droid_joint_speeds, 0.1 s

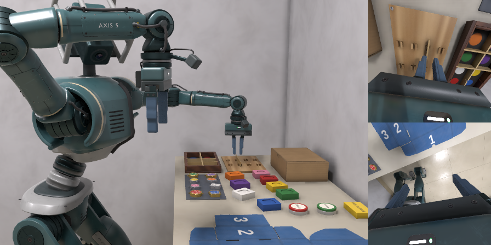R joints 7 126 18 118 134 -93 32, 306 -327 1114, 0 0 -100, 0 -100 0, 110. L joints 86 64 -90 77 90 -86 -73, 499 446 865, -1 -1 -100, -100 -7 1, 17. Torso joints 329. Base. Camera 463 -1136 1246, -12 98 -16, 99 12 -1

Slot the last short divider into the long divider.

[-0.01, 0.00, 0.00, 0.00, 0.00, 0.00, 0.00, 0.00, -0.02, -0.04, 0.01, -0.10, 0.01, 0.03, 0.06, 0.85, 0.000, 0.000, 0.000, 0.00]
